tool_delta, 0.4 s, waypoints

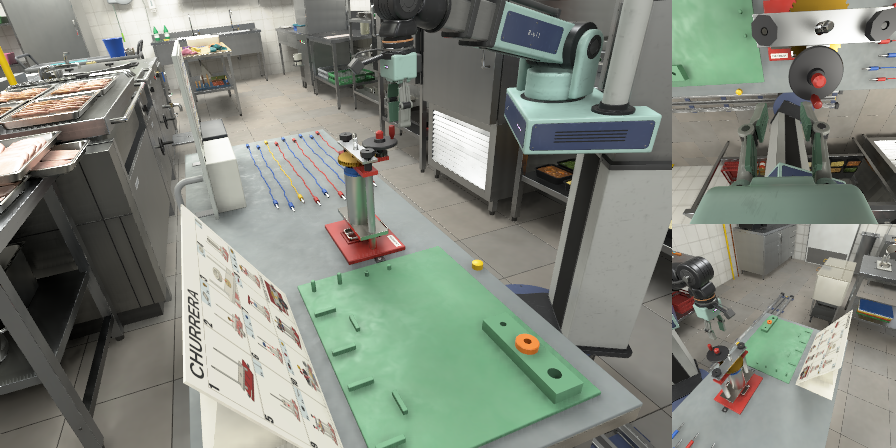R 115 252 904, 0 100 0, -32 0 95, 42. Base. Camera 568, -5 49 87, 100 9 0

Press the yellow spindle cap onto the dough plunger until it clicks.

R440389616500499499500
